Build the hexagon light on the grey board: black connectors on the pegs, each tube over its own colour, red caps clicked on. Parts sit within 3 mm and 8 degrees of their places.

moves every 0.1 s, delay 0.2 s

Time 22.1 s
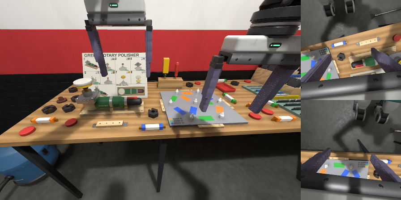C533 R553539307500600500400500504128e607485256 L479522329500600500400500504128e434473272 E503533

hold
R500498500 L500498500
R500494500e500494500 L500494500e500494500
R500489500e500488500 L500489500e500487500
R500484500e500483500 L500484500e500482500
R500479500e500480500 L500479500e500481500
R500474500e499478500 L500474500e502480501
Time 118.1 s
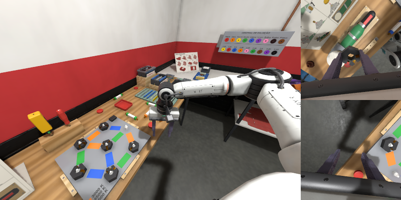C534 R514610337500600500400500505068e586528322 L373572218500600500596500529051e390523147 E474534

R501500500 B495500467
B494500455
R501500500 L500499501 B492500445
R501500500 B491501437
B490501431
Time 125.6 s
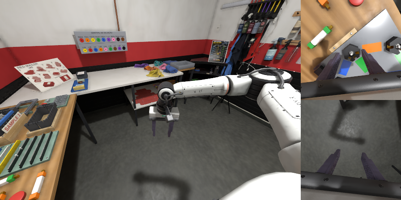C534 R514610337500600500400500505068e586528322 L373619217500600500600500491068e388523149 E474534

L485492511500517500500
L485494510500517500500
L485497511500518500500
L484499512500518500500
L484502512500517500500
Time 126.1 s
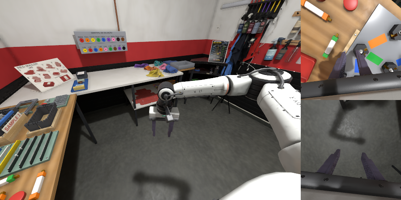C534 R514610337500600500400500505068e586528322 L364613223500600500591500458031e385525152 E474534

L485504511500517501500
L486507510500517501500
L486509510500517501500
L486510510500518500500
L487511510500518500500
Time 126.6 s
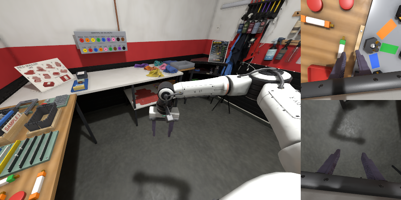C534 R514610337500600500400500505068e586528322 L357614228500600500574500433031e380530159 E474534

L488512509500516500500
L490511507500514501500
L493509505501511501500
L496504503
L499501501500501500500
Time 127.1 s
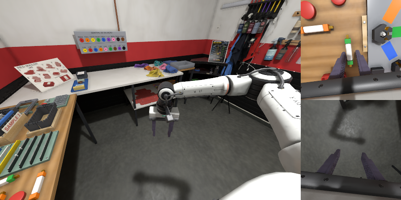C534 R514610337500600500400500505068e586528322 L350620233500600500549500413031e377534166 E474534

hold
hold
L500509500
L500518501
L500519501
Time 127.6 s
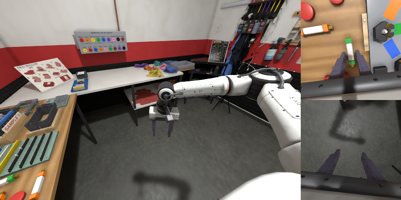C534 R514610337500600500400500505068e586528322 L349622234500600500544500410031e376535167 E474534

L500515500
L500508500
hold
hold
L501500500500501500478
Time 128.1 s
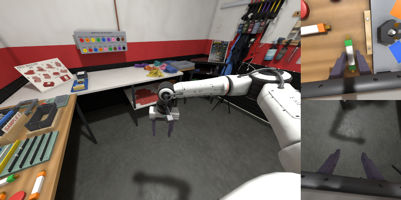C534 R514610337500600500400500505068e586528322 L349630235500600500545500411031e375537169 E474534

hold
L500500500
hold
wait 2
L502483502500498500500
L506466507500496500500
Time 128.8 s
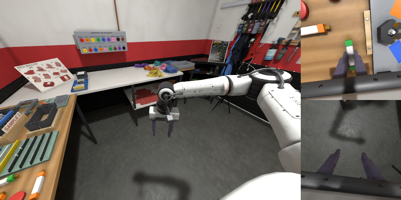C534 R514610337500600500400500505068e586528322 L349630235500600500544500410019e375537169 E474534

L515464518500490500500
L525471529500484500500
L530479536499482500500
L532485538499482500500
L534492539500481499500e491510533
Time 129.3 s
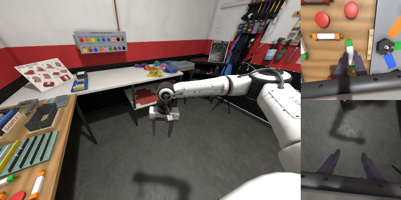C534 R514610337500600500400500505068e586528322 L356616242500600501557501418019e375537170 E474534

L534496540501481500500
L535498541501482500500
L536499541500482499500
L535499541500481500500
L535499541501481500500
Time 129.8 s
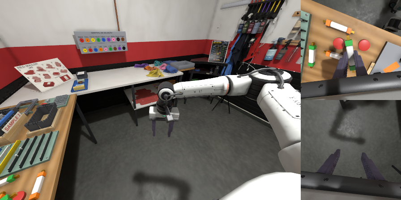C534 R514610337500600500400500505068e586528322 L376611266500600500584500445019e370543189 E474534

L535499541501482500500
L535499541501482500500
L534499541500481500500
L535499541500481500500
L535498540501482500500
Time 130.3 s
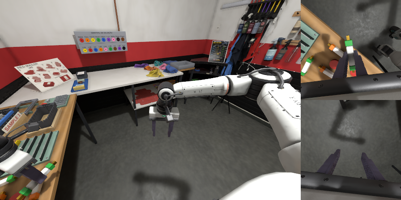C534 R514610337500600500400500505068e586528322 L396610290500600500598500478019e373550216 E474534

L533498538501483500500
L526499531501486500500
L518500522501490500500
L509500511
L503499503
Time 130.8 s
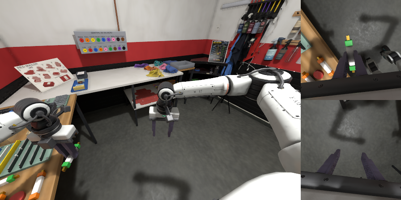C534 R514610337500600500400500505068e586528322 L413610309500600500600500509019e384552239 E474534

hold
L500500500500500500500
hold
B500500504
B500500511
B500500519
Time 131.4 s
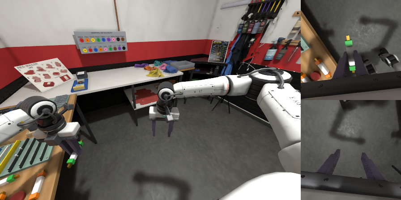C534 R514610337500600500400500505068e586528322 L414610311500600500599500512019e386552243 E474534

B500500527
R499500500 L499500499 B500500535
B500500542
L499500499500499500500 B500500548
B500500554
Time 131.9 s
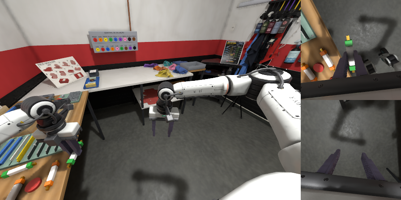C534 R513610337500600500400500505068e586528322 L414610311500600500599500511019e385552242 E474534

B500500559
R499500500 B500500564
B500500569
B500500573
B500500576
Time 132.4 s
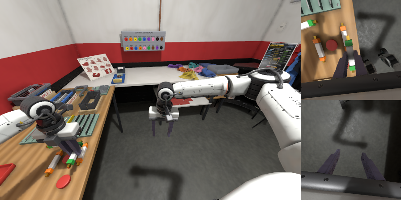C534 R513610337500600500400500505068e589528320 L414610311500600500599500512019e386553245 E474534

B500500578
B500500580
L499500499 B500500581
B500500580
B500500579
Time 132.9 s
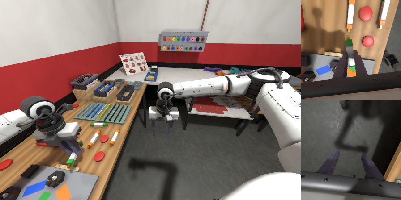C534 R513610337500600500400500505068e586528323 L414610311500600500599500512019e385553242 E474534

B500500578
B500500576
B500500573
B500500569
B500500565
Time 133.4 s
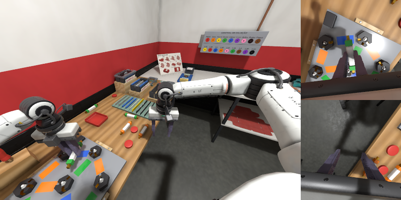C534 R513610337500600500400500505068e589528320 L414610311500600500599500512019e386553245 E474534

L501499501 B500500560
B500500554
B500500548
B500500541
R501500500 B500500534
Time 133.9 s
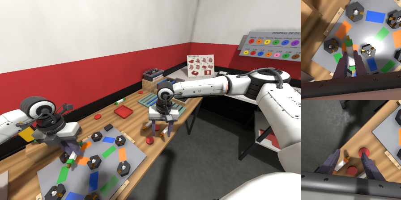C534 R513610337500600500400500505068e588528321 L414609311500600500599500512019e386552244 E474534

L501500500 B500500527
B500500520
B500500512
R501500500 L501500501
hold
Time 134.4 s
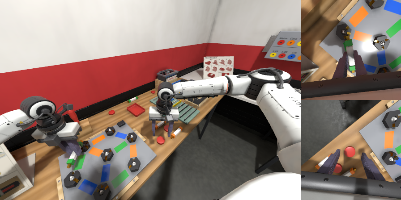C534 R513610337500600500400500505068e586528322 L414610311500600500599500512019e386552243 E474534

hold
hold
R501500501500501500473 L499501500
R510501506500506500500 L498509499502497500500
R519502513500512500500 L497517498503493500500
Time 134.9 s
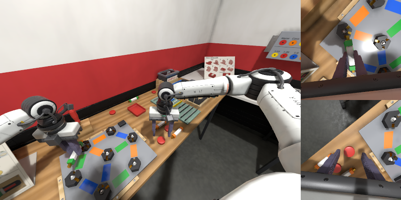C534 R514610337500600500400500505068e586528322 L414610311500600500599500512019e386552242 E474534

R525503517500516500500 L497517498504493500500
R527504519500518500500 L498513498503495500500
R528505519500518500500 L498507499
R528505519500518500500
R527507518500519499500
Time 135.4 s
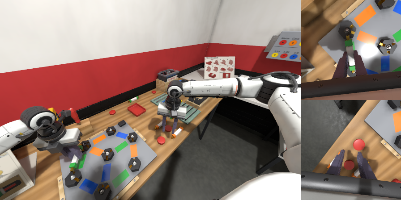C534 R524611344500600500404500528041e594530319 L413616310499600505598500521019e384556238 E474534

R525510517500519499500
R524514517501518500500
R523516516501518500500
R519515513500515500500e505501496
R514513509500511500500
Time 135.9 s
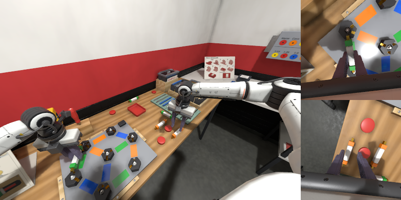C534 R540617355500600500422500563041e601533314 L413617310499600505598499522019e384556238 E474534

R506507505500506500500
R502503501
hold
hold
L500503500
L500507500
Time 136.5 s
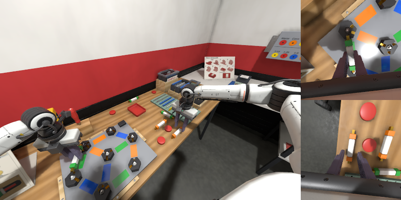C534 R545622358500600500432500573041e602534314 L413617310499600505598499522019e384556238 E474534

L500508500
L500506500
L501504500
L501503499
L500503499499500500500
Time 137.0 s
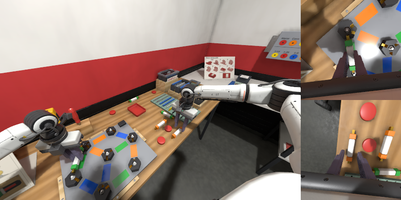C534 R545622358500600500432500573041e602534314 L413620310499600505598499522019e384558238 E474534

L500505499497500500500
L500508500496500499500
L500509500497500499500
L500506500498500500500
hold
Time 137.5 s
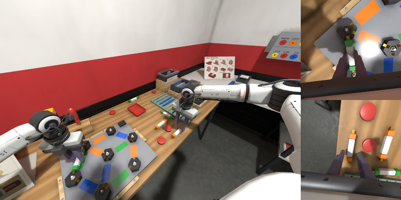C534 R545622358500600500432500573041e602534314 L413623310500600501598500522019e385558239 E474534

hold
hold
hold
L499501501
hold
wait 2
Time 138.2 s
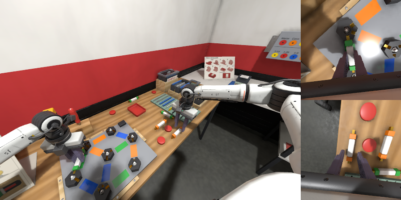C534 R545622358500600500432500573041e602534314 L413624310500600500598500522019e386559240 E474534

R500509500 L500501500500500500516
R500518501500501500500
R501520501
R501515500
R501508500
hold
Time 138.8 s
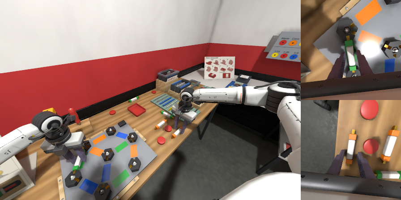C534 R545628358500600499432500574041e601536314 L413625310500600500598500522035e386559240 E474534

hold
R499500500500500500468
hold
R500500500
hold
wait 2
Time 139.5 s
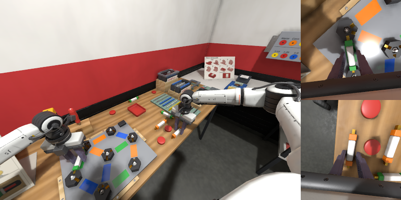C534 R545630358500600500432500574033e600536315 L413625310500600500598500522035e386559240 E474534

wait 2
R498484499500499500500 L500483500500499500506
R494468497500497500500 L500465498500497500500
R482466493501491500500 L499457489500491500500
R470473488501485500500 L497460479499485500500
R463479485500483500500e483490511 L495473466499483499500
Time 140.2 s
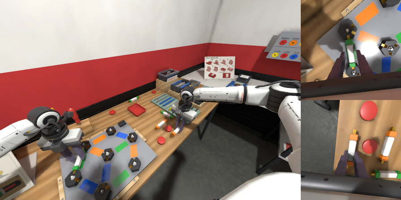C534 R544623358500600500431500572019e601534314 L413617310500600500597500524035e385556240 E474534

R460484484500483500500 L494486454500484499500
R459490482501482500500 L494495448500485500500
R458495482501482500500 L494499447499485500500
R457499483501483500500 L494501447498485499500
R456500483501483500500 L493501447499486499500
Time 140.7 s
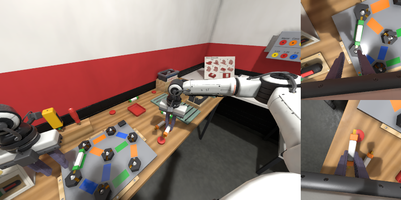C534 R526612351500600501414499550019e592530320 L411604293500600501588499548041e376552224 E474534

R456500482501483500500e465495512 L494501446499486500500
R456500482501483500500 L494501446499486500500
R456500482501482500500 L491501447499486499500
R457501482501482500500 L489501448499485499500
R458504483501483500500 L486500449499485500500
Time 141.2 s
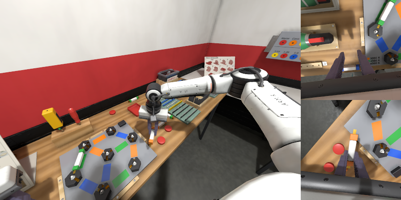C534 R500612340500600503401499515019e572528327 L407604261500600501569500572041e371548195 E474534

R461508484501484500500 L484500450499485500500
R469511487501486501500 L480500451499485499500
R478511491500489501500 L477500452499484499500e536462444
R489507496500494500500 L473499455499484500500
R497503499 L470500457500484501500
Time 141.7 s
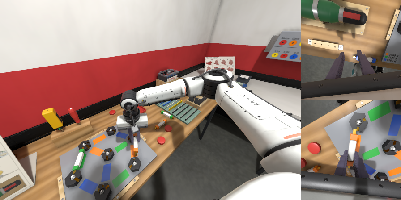C534 R478615330499600505401500483019e552531329 L399604233500600500545499589041e380529160 E474534

L467500458500484500500
L465500460499485500500
L462500463499485500500
L460500466499485500500e516497489
L458500468499485501500
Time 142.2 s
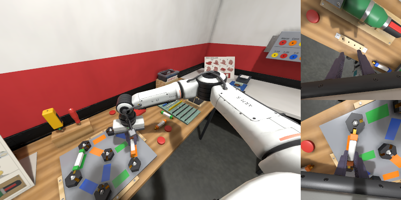C534 R475617329499600505402500478019e548532329 L381604209501600501516499599041e401514140 E474534

L456500471500485501500
L454500473500486501500
L454500475499486500500
L454500476499486500500e487507507
L453500476500486501500e486511507
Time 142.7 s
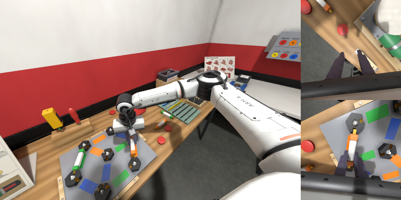C534 R475617329499600505402500478019e549532329 L360604193500600501490499599041e405513137 E474534

L453500475499486501500e483512510
L453501476499486501500
L454505477500485501500
L457512478499484501500
L467526483499483501500
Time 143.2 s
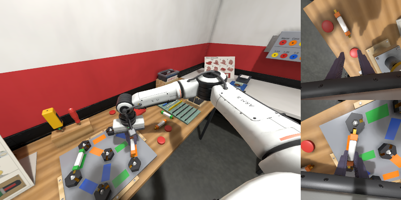C534 R475617329499600505402500478019e549532329 L332604177501600501461500592041e396518143 E474534

L477537489499484501500
L488535494499488501500
L496527498500492501500
L499514500500496501500
L500504500
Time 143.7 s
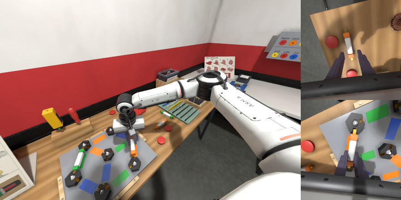C534 R475617329499600505402500478019e549532329 L316618169501600500436500577041e385526153 E474534

hold
hold
R501503499
R502506499
R501507499
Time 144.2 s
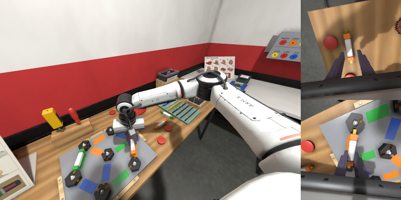C534 R475617329499600505402500478019e549532329 L316622169500600500433500574041e384527153 E474534

R500506499
R500504499
R501503498
R501504499499501500500
R500506500498501500500
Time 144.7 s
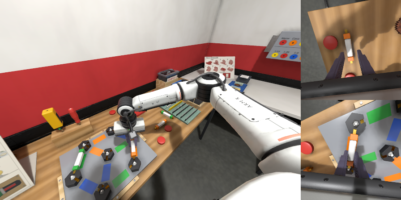C534 R475620329499600505402500478019e549534329 L316622169500600500433500575041e384527153 E474534

R500508500497500499500
R500509501496500499500
R500506501
hold
hold
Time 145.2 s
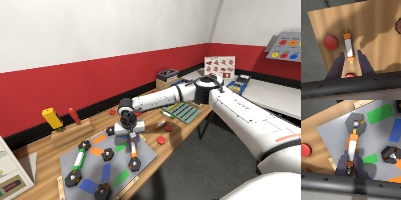C534 R476624328500600500402500479019e548536329 L316622169500600500433500575041e384527153 E474534

R500500500500500500516 L501510500500499500500
L502519500
L502519500
L501514499
L500508499
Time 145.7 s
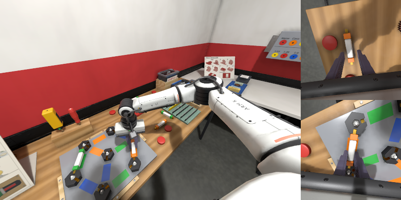C534 R476624329500600500402500479020e548537329 L316625169500600500433500574041e384528154 E474534

hold
hold
L500500500500500500468
hold
hold
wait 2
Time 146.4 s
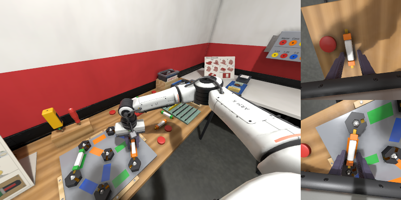C534 R476624329500600500402500479035e548537329 L317630169500600500433500574041e383529156 E474534

hold
hold
hold
R501485502500501500496 L500482500
R504472505500504500500e507482500 L500463500500501500500e511490487
R512474512500510500500 L501451499500504500500e511490486
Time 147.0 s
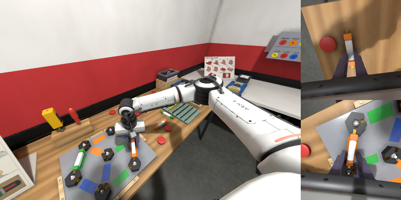C534 R476624329500600500402500479035e548537329 L317630169500600500433500574019e383529156 E474534

R519484518500515500500 L502448501500506500500e511488488
R522491523500517500500 L507449505500507500500e512487488
R523494524500517500500 L514453511500508500500e514488487
R523497525500517500500 L526466520500508500500
R524499526500517499500 L536480527500507499500
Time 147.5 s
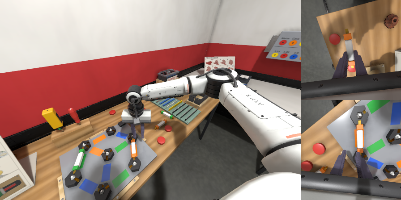C534 R484613338499600500400499503031e556530329 L319602170499600500440499580019e389522148 E474534

R524500526500517499500 L541491531501507499500
R523500525500517500500 L543498533501507499500
R523502524500517500500 L544501533501507499500e512496491
R523503525500517500500 L544502533501506500500
R522506524500517500500 L543502533501506500500
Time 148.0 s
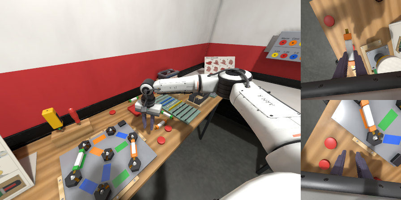C534 R497612352500600500407500536031e566530328 L339594186499600500452499588019e399515141 E474534

R521508523501517500500 L544501534500506499500
R520512522501517500500 L543501534500506499500e497501502
R519515520500517500500 L542501535501507499500e493504504
R516515516500514499500 L541500537501507499500e488506507
R511512512501510500500 L540501537500507499500
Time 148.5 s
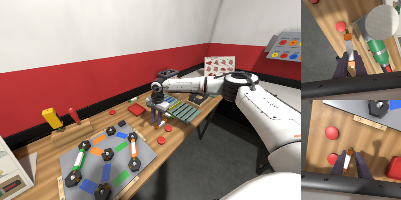C534 R508616364499600500421500562031e572533327 L361594202497600500462499592019e401513139 E474534

R505507506501505500500 L538501538500506499500
L536500540501506500500
R500500500500500500500 L535500541501507500500
R500500500 L534500542500507499500
L532501543500507499500
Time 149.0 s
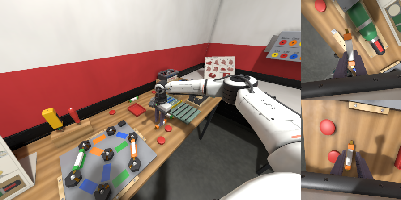C534 R513621369500600500432500574031e573535327 L384594226497600501475498597019e390519149 E474534

L530501544500507500500
L529500545500506500500e477546570
L528500547500506500500e486540572
L527500548500507500500e494526570
L525500549501507501500e500508566
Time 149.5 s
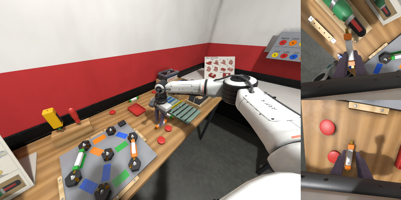C534 R513621369500600500432500574031e573535327 L401594250498600501488499599019e372541180 E474534

L523500550501507501500e503496559
L522500550501507500500e507488554
L520500550501507500500e511485551
L519500550501507500500e513484546
L519500551501507500500e518488546
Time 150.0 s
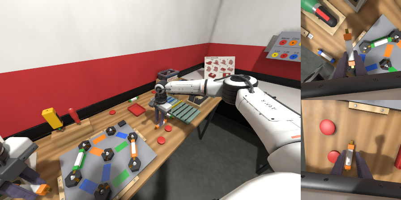C534 R513621369500600500432500574031e573535327 L414594278496600500501500600019e372545216 E474534

L520500551501507500500
L520501551501506500500
L519503551501507500500
L518511547501508500500
L516523541502508500500
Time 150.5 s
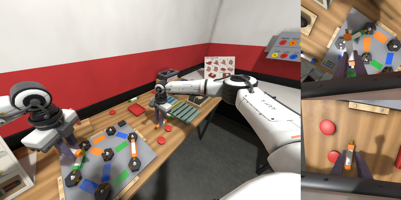C534 R513622369500600500432500574031e573535327 L424594306495600500513501599019e384540243 E474534

L510538528502508500500
L505547515501508500500
L502541506501506499500
L500530501501504499500
R500500500 L499516499
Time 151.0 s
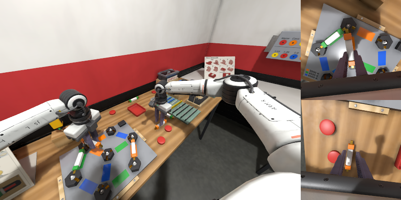C534 R513622369500600500432500574031e573535327 L430609322495600501527500596019e396546256 E474534

hold
L500500500
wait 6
L501504500
L501508500
L501508500
